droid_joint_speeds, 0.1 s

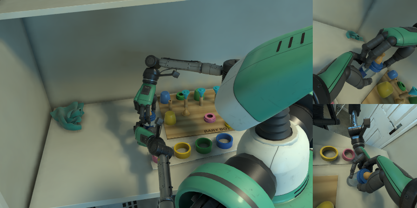R joints 88 29 -81 49 119 -88 -89, 583 -163 119, 1 0 -100, -30 95 0, 49, tips 15 11 125, 24 74 126, 6 77 125, -10 40 66, -22 39 60. L joints 31 -1 -46 81 -22 -31 119, 588 -163 71, 40 -86 -33, -91 -42 0, 46, tips 16 -16 124, 24 -76 125, 7 -77 125, -10 -43 56, -22 -42 51. Torso joints 257. Base. Camera -126 545 883, 56 -60 -57, -76 -65 -6

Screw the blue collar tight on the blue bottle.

[0.14, 0.77, -0.41, 1.25, 0.06, 1.28, 1.65, 0.67, 0.005, 0.079, -0.010, -0.009, -0.045, -0.010, 0.000, -0.043, -0.012, 0.000, 0.000, -0.025, 0.000, 0.000, -0.020, 0.01, 0.02, -0.01, 0.06, 0.03, -0.04, -0.02, 0.68, 0.000, 0.000, 0.000, 0.000, 0.000, 0.000, 0.000, 0.000, 0.000, 0.000, 0.000, 0.000, 0.000, 0.000, 0.000, -0.013, 0.000, 0.000, 0.00]
